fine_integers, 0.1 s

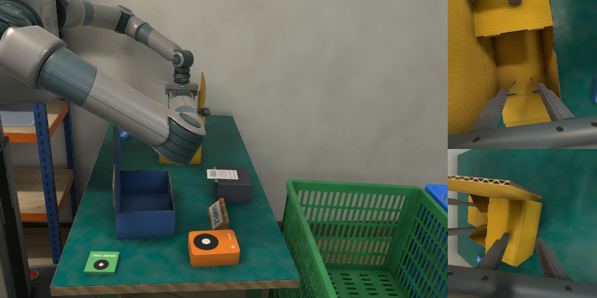R 496 154 90, 4 57 -82, -6 -82 -57, 60. L 523 363 91, -1 -14 -99, -100 7 0, 71. Base. Camera 358 -1138 695, 21 88 -43, 98 -19 9
49552,15379,8964,-25311,989,-298,5966,52290,36320,9140,20736,-22200,1495,7101,0,0,0

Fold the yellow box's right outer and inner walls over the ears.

49541,17490,8678,-25829,847,-799,6022,52138,36420,8420,20723,-22148,1401,7125,0,0,0
